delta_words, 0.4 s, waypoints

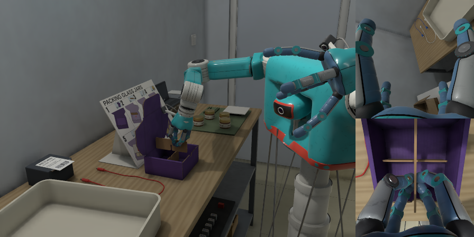R -20 477 1116, -29 95 12, 91 23 36, 1, tips 0 -7 123, 8 0 123, 0 8 122, -7 0 123. L 178 137 529, -92 37 12, 25 32 91, 126, tips 0 73 123, 73 0 123, 0 -73 123, -73 0 123. Base. Camera 584, -1 32 95, 100 3 0

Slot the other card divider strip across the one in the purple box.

R left 2 down 11 tipaway 0 close 1t500518489i478498485m500477484r524498482 L right 0
